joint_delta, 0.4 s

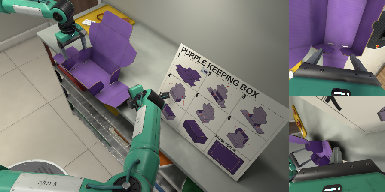R joints 97 53 -114 94 -45 39 -152, 645 -200 32, 17 70 -70, -15 -68 -72, 0. L joints 92 35 -90 95 91 -91 -28, 614 155 86, 1 0 -100, -100 -4 -1, 95. Torso joints 532. Base. Camera 267 -668 802, 43 45 -78, 72 -69 0

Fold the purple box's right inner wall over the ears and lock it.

R448520590547523401453500 L488498494494500505493501 T503 B500500500
